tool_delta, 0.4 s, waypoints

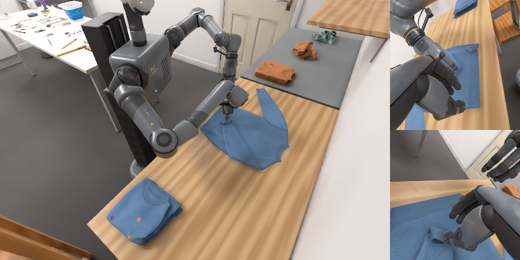R 146 673 734, -1 100 0, 0 0 100, 27, tips 17 25 124, 25 68 124, 6 69 125, -14 68 121. L 153 600 895, 0 100 0, 12 0 99, 21, tips 17 -28 124, 25 -65 125, 6 -65 125, -14 -66 121. Camera 733, -2 73 68, 100 3 0

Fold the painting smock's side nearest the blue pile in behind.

R497483476500500510501t500500500i500499500m500500499r500500500 L500500500t500500500i500500500m500500499r500500500
